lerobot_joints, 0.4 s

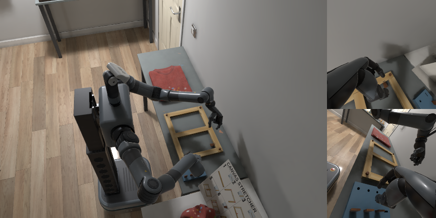R joints 58 96 -80 124 117 -33 -51, 454 -253 84, 3 1 -100, 31 95 2, 6, tips 17 30 124, 25 63 125, 6 44 75, -13 40 67. L joints 45 12 -23 81 50 -80 52, 642 -40 158, -37 -61 -70, -92 13 37, 18, tips 17 -22 124, 26 -70 125, 6 -44 75, -13 -40 67. Torso joints 662. Base. Camera 133 -909 1575, 12 60 -79, 98 -18 2
{"right_j1.pos": 58.3, "right_j2.pos": 95.7, "right_j3.pos": -80.1, "right_j4.pos": 124.4, "right_j5.pos": 116.6, "right_j6.pos": -33.0, "right_j7.pos": -51.1, "right_grip.pos": 7, "right_thumb_x.pos": 16.7, "right_thumb_y.pos": 30.2, "right_thumb_z.pos": 123.5, "right_index_x.pos": 24.9, "right_index_y.pos": 62.6, "right_index_z.pos": 124.6, "right_middle_x.pos": 5.6, "right_middle_y.pos": 43.6, "right_middle_z.pos": 74.7, "right_ring_x.pos": -13.1, "right_ring_y.pos": 40.3, "right_ring_z.pos": 66.7, "left_j1.pos": 44.7, "left_j2.pos": 12.3, "left_j3.pos": -23.0, "left_j4.pos": 80.9, "left_j5.pos": 49.7, "left_j6.pos": -79.7, "left_j7.pos": 51.7, "left_grip.pos": 19, "left_thumb_x.pos": 16.7, "left_thumb_y.pos": -22.4, "left_thumb_z.pos": 123.6, "left_index_x.pos": 25.6, "left_index_y.pos": -70.2, "left_index_z.pos": 124.8, "left_middle_x.pos": 5.6, "left_middle_y.pos": -44.1, "left_middle_z.pos": 74.6, "left_ring_x.pos": -13.1, "left_ring_y.pos": -40.5, "left_ring_z.pos": 66.6, "t1.pos": 662.0, "forward.pos": 0.0, "left.pos": 0.0, "turn_left.pos": 0.0}

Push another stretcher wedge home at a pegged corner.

{"right_j1.pos": 54.9, "right_j2.pos": 104.4, "right_j3.pos": -80.5, "right_j4.pos": 128.0, "right_j5.pos": 122.8, "right_j6.pos": -32.7, "right_j7.pos": -58.1, "right_grip.pos": 6, "right_thumb_x.pos": 16.7, "right_thumb_y.pos": 30.1, "right_thumb_z.pos": 124.0, "right_index_x.pos": 24.7, "right_index_y.pos": 63.2, "right_index_z.pos": 124.8, "right_middle_x.pos": 5.6, "right_middle_y.pos": 43.6, "right_middle_z.pos": 75.1, "right_ring_x.pos": -13.3, "right_ring_y.pos": 40.3, "right_ring_z.pos": 66.0, "left_j1.pos": 47.1, "left_j2.pos": 12.8, "left_j3.pos": -22.8, "left_j4.pos": 77.4, "left_j5.pos": 54.4, "left_j6.pos": -78.0, "left_j7.pos": 51.2, "left_grip.pos": 19, "left_thumb_x.pos": 16.6, "left_thumb_y.pos": -22.1, "left_thumb_z.pos": 123.6, "left_index_x.pos": 25.9, "left_index_y.pos": -70.8, "left_index_z.pos": 124.8, "left_middle_x.pos": 5.6, "left_middle_y.pos": -44.1, "left_middle_z.pos": 75.4, "left_ring_x.pos": -13.2, "left_ring_y.pos": -40.5, "left_ring_z.pos": 66.3, "t1.pos": 660.8, "forward.pos": 0.0, "left.pos": 0.0, "turn_left.pos": 0.0}
